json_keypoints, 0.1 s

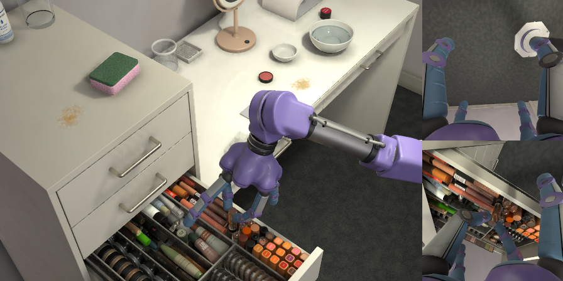R 745 -253 116, 31 20 -93, -54 84 0, 15, tips 0 -17 179, 121 0 175, 0 18 178, -119 0 176. L 444 406 314, 0 0 -100, 0 -100 0, 195, tips 0 110 179, 110 0 179, 0 -110 179, -110 0 179. Camera 742 462 1099, 4 -69 -73, -100 -2 -4
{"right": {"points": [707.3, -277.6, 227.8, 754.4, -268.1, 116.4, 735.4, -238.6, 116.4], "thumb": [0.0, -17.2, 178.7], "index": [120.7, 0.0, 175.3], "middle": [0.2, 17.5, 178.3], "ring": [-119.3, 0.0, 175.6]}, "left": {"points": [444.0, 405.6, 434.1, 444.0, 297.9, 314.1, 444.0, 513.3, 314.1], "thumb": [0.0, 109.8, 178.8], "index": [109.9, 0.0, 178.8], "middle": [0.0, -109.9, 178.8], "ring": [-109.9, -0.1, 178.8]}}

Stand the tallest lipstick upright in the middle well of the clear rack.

{"right": {"points": [707.5, -277.6, 268.8, 750.3, -261.8, 157.4, 739.4, -244.9, 157.4], "thumb": [0.0, -8.8, 174.4], "index": [118.7, 0.0, 176.3], "middle": [-0.2, 7.1, 172.6], "ring": [-115.3, 0.0, 176.6]}, "left": {"points": [443.9, 405.6, 434.0, 443.9, 297.9, 314.0, 443.9, 513.3, 314.1]}}
